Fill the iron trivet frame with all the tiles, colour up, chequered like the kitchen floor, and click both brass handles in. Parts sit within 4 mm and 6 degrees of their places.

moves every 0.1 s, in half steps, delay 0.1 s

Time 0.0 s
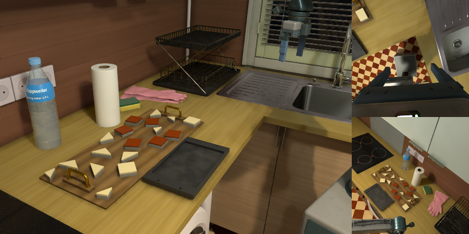C526 R604574528500600501573500568110e641514448

hold
B500500502
B500500507
B501500514
B502500522
B502500530
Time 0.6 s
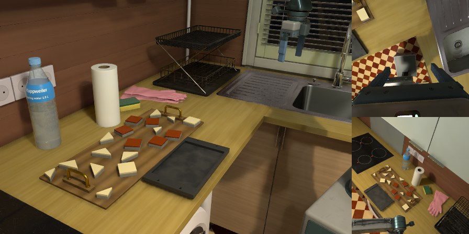C526 R603574527499600501572500569110e641514447

R498500499 B502500536
B502500543
B503500548
B504500554
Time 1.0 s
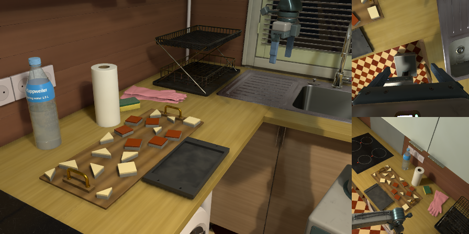C526 R592574521499600501565500576110e638514446

B504500559
B504500565
R498500499 B504500570
B505500574
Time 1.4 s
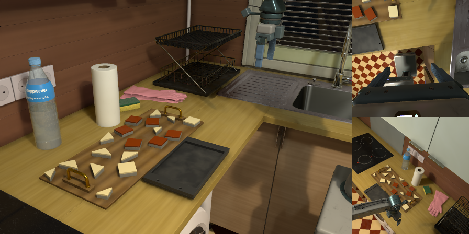C526 R574574510499600501551500586110e633514443

B505500578
B505500581
B505500584
B505501586
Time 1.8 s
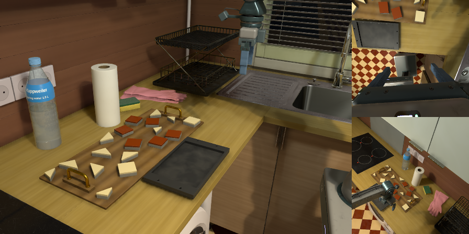C526 R555574490499600500531500595110e627514438

B506501588
B506501589
B506501589
B505501589
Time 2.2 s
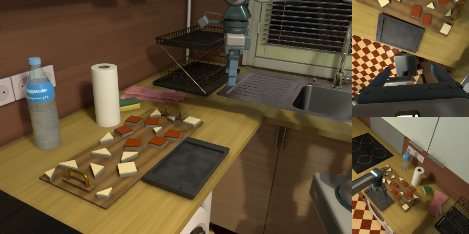C526 R540574463499600500506500600110e622514431

B505501588
B505501587
B506501584
B505501582
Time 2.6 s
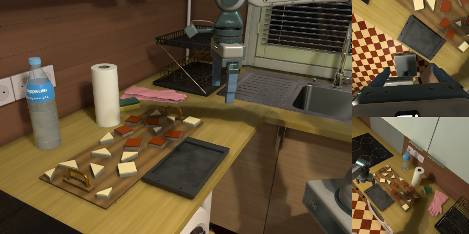C526 R531574433499600500481500598110e619514423

B505501578
B504501574
B504500570
B504500565
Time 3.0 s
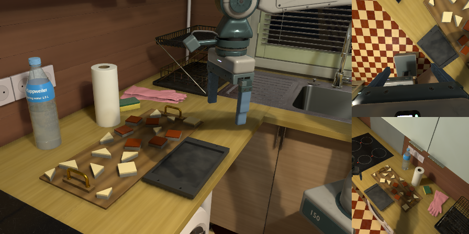C526 R530574405499600500459500591110e618514415

B504500560
B504500555
B503500549
B502500543
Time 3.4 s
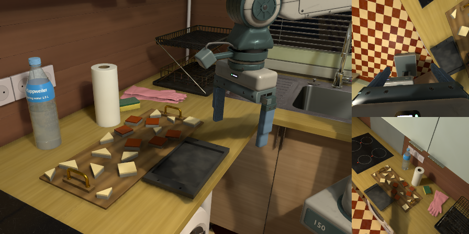C526 R533574386499600500445500583110e618514409

R501500503 B502500536
B502500529
B502500522
B501500515
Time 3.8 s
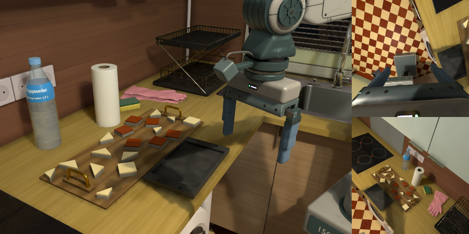C526 R538574371499600500434500575110e619514405

R499500502 B500500508
B501500500
B504500490
B508500478
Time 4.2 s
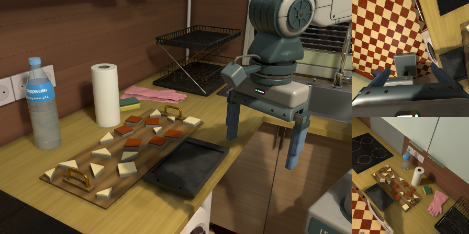C526 R539574368499600500432500573110e620514404

R497500501 B513500465
B517500455
B521499445
B524499437
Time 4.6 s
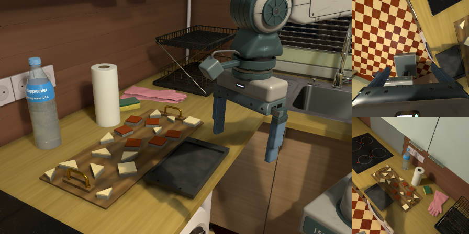C526 R531574374499600500439500579110e615514403

R499500502 B527498429
R499500502 B529498424
B531498419
B532498418
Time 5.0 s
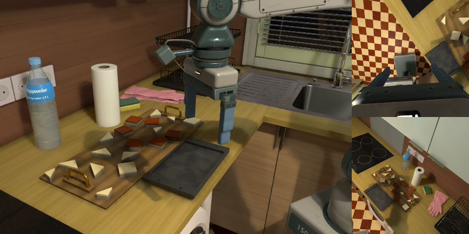C526 R516574390499600500455500589110e603514403

B533497415
B533497415
B532497418
B530497423
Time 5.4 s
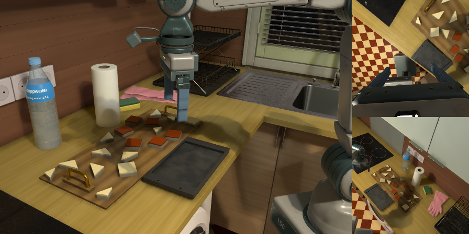C526 R502574411499600500475500597110e589514406

B528498428
B525498436
B522498445
B519498453
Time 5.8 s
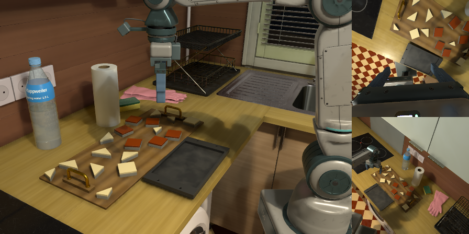C526 R493574436499600500497500600110e577514411

B515499464
R501500498 B510499475
B506499485
R499498497
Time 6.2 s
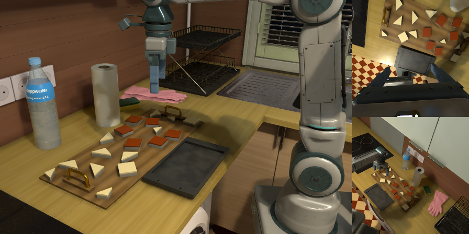C526 R491574451499600500510500600110e571514415

hold
hold
R503500499
hold
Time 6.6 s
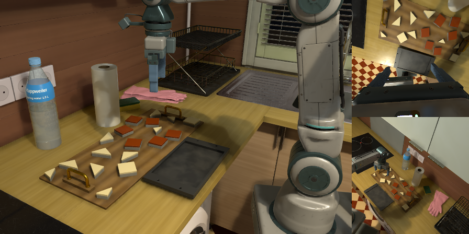C526 R490574452499600500511500599110e571514415

hold
hold
R489502512500504500460 B500500500
R476506525500510500460
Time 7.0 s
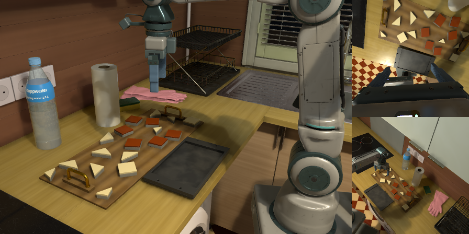C526 R491574452499600500511500599108e571514415

R464510539498514499460
R457512546498514499472
R455512549500516500500
R452512550502516501500
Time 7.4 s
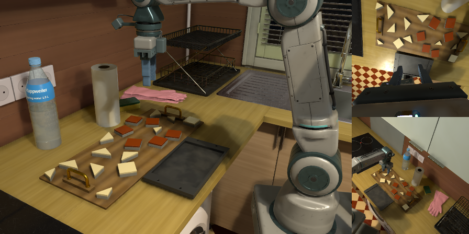C526 R483576460500600499521501598042e562516420

R455510549502516501500
R457510546500514500500
R465510537500514500500
R476506525500512500500
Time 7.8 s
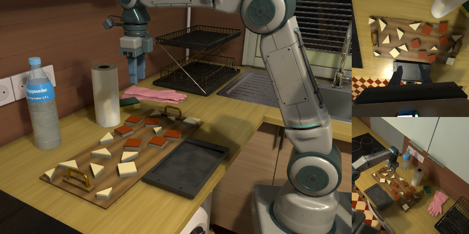C526 R473578470500600500532500595042e551521426

R489502512
R498500503502502501500
R500500500
hold
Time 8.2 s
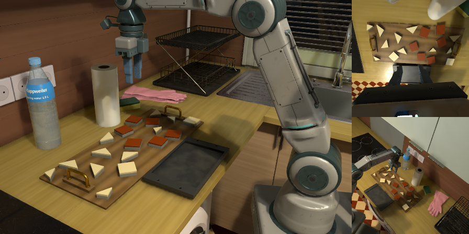C526 R471579473500600500536500593042e547524428

R497500498
R485504497500498500500
R471510493500496500500
R455528489500494500500
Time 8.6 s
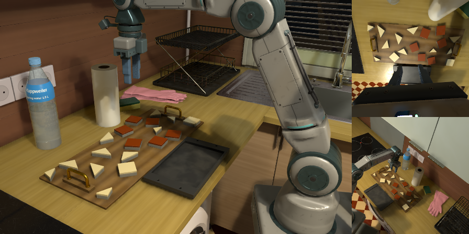C526 R470579472499600500536500593042e546524428

R446546487500494500500
R446562487500494500500
R447572488500494500500
R453580487500494500500
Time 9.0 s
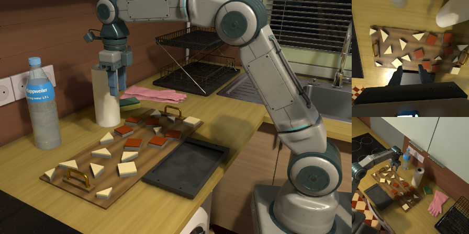C526 R458589469500600500531500595042e538529430

R459584489500494500500
R465586491500494500500
R470588491499494502500
R473590494499494502500
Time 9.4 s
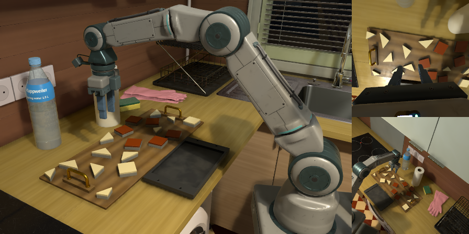C526 R450607467500600500527500596042e530535431

R479590495500494500500
R483582496502494501500
R488574497502494501500
R494556498500494500500
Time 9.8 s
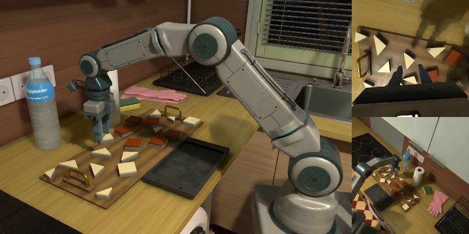C526 R445625466500600500523500597042e523541433

R498538499500494500500
R500518500
hold
hold
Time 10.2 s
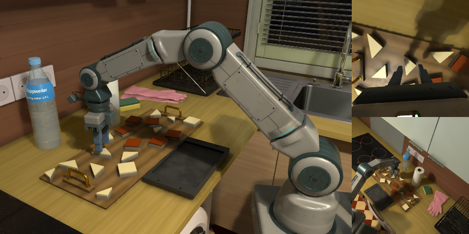C526 R445632466500600500519500598042e521543433

R500512500
R502522501
R500524500
R500516500
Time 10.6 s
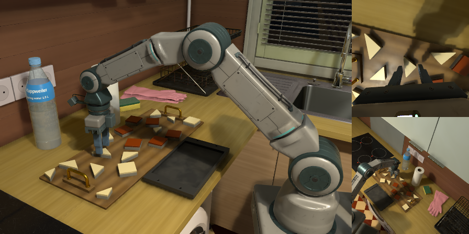C526 R445635466500600501520500598042e520544434

R500508500
R500504500
hold
R500500500500500500460
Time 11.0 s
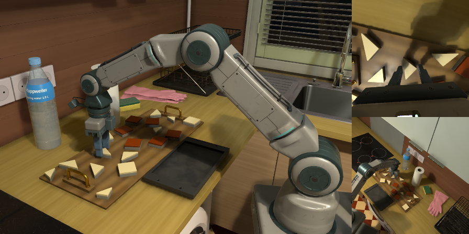C526 R445637466500600501520500598042e520545434

R500500500500500500460
R500500500500500500467
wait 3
R500486500
R504470498
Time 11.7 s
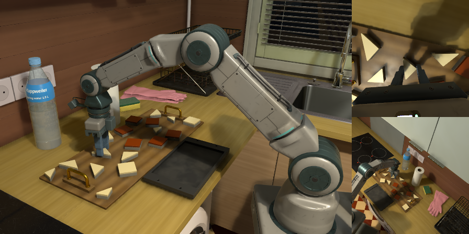C526 R445637466500600501520500598033e520545434

R518462491499504502500
R538464480500508500500
R561468467500510500500
R579474455500512500500
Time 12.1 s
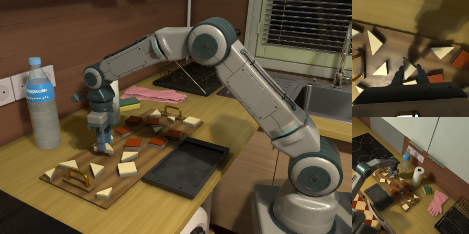C526 R449631464499600500522500597033e524540432

R593480449498512499500
R598486445498512499500
R600492445501512498500
R602494446501512498500
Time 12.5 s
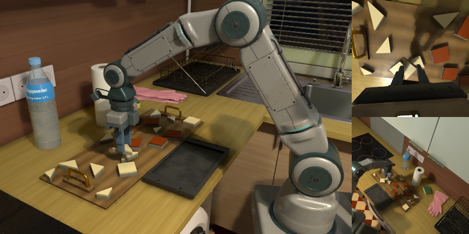C526 R467626454499600500530500595033e539527424

R600498445498512499500
R599502446498512499500
R594508448500512500500
R586512452501512498500
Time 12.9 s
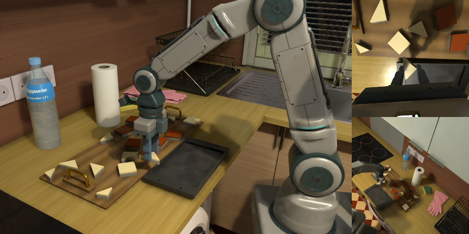C526 R488626443499600500539500592033e556518417

R566514463499510497500
R545514477498510499500
R522510489
R508506496
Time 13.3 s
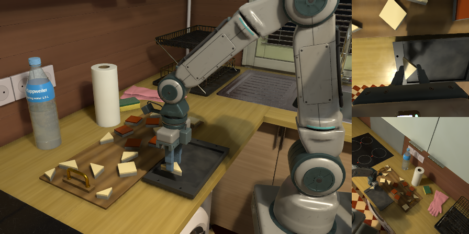C526 R502629435499600500546500589033e567515414

R501502498
hold
hold
R499508502
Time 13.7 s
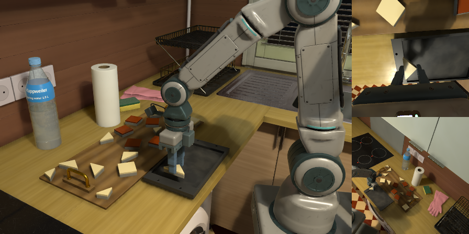C526 R504630434499600500547500588033e568515413

R498518503
R498528503
R499530502
R498524499
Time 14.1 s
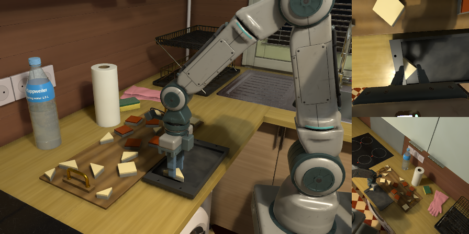C526 R503634435499600500547500588033e565515414

R498512496
R499504497
hold
hold
R500500500
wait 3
R500500500500500500510
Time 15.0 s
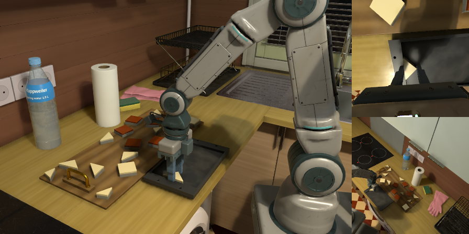C526 R503636434499600500547500588033e563516415

R500500500500500500506
hold
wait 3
R500490500
R498480499500502500500
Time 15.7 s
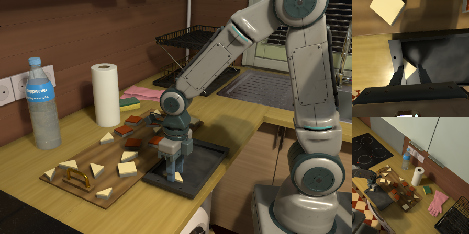C526 R503636434499600500547500588039e562516415

R481470499500508500500
R461464500500516500493
R436458502500522500500
R418454503500526500500
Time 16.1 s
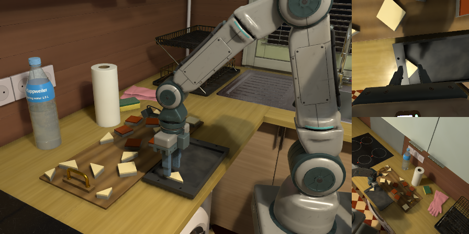C526 R501632434499600500550500586039e564516414

R407454502500526500500
R402456501500526500500
R400458502502526501500
R398462501502528501500
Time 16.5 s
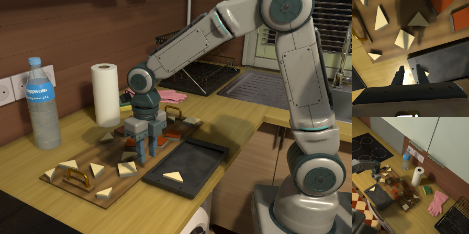C526 R481621434500600500567500574032e554518414

R395466501500526500500
R395470501500526500500
R394476503500526500500
R392480502501526503500
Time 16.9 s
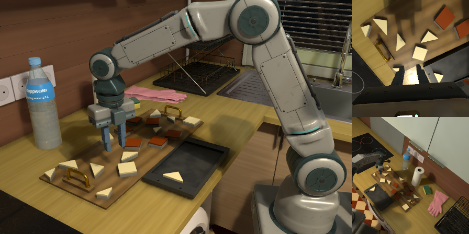C526 R459613434500600500580500560032e539525415

R391488504501526503500
R392494502500528500500
R392508502500526500500
R392524502501526503500
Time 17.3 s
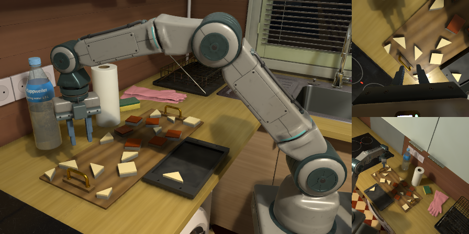C526 R437610435500600500590500543032e521539416

R404546503501526503500
R418564503499526502500
R446574502500526500500
R469574503502526501500
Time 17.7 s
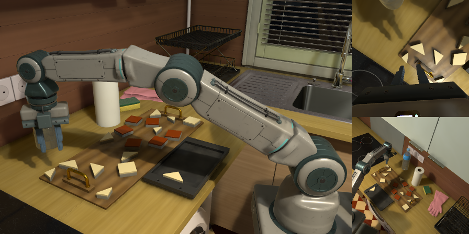C526 R417619435500600500597500525032e503563418

R486556500501524503500
R494538501501520503500
R499518502500512500500
hold
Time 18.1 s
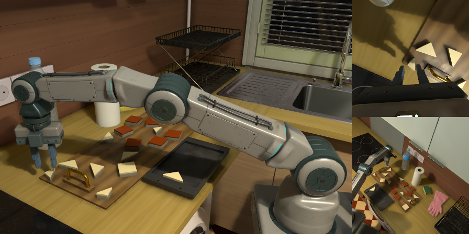C526 R412631435500600500600500508032e499571418

R500500500
hold
R500502500
R503514499
R504524498
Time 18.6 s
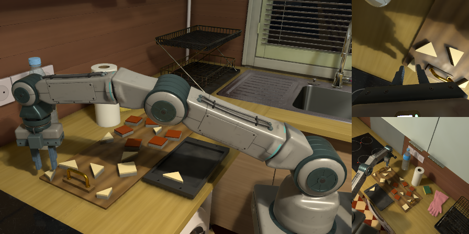C526 R412632435500600500600500506032e499572418

R504524498
R500516500
R500508500
R500504500
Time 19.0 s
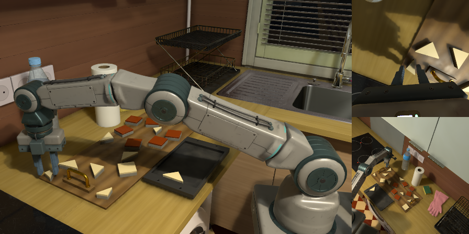C526 R413636435500600500600500506032e499571418

hold
hold
R502500501500500500468
hold
hold
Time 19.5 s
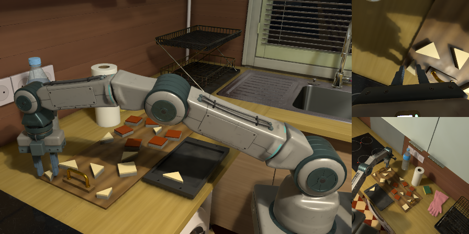C526 R413637435500600500600500506032e499571418

hold
hold
hold
hold
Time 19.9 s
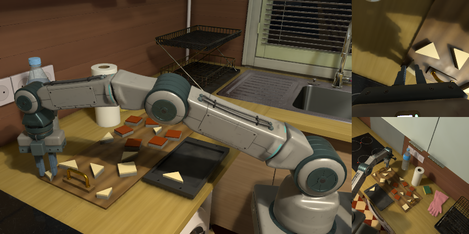C526 R413637435500600500600500506023e499571418

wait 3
R500486500
R500470500
R500452500
R502440501500498500500
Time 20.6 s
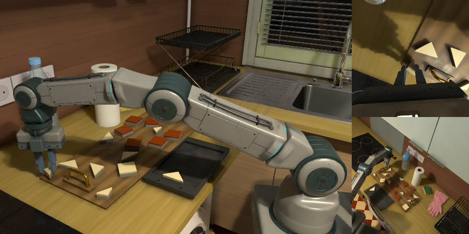C526 R413633435500600500600500506023e499571418

R504422501500494500500
R509408501500494500500
R516400501500494500500
R523400501500496500500
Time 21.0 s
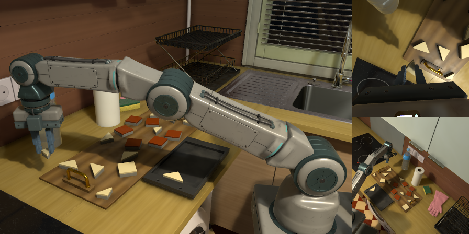C526 R414616435500600500600500510023e500569419

R537402503500496500500
R551410503500494500500
R570428504500494500500
R584450504500494500500
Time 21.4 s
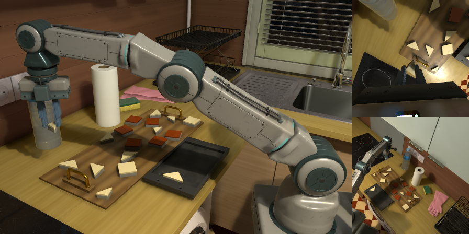C526 R423597435499600500599501514023e506558419

R596480505500494500500
R602506506500494500500
R603528505499494497500
R599540504499496497500
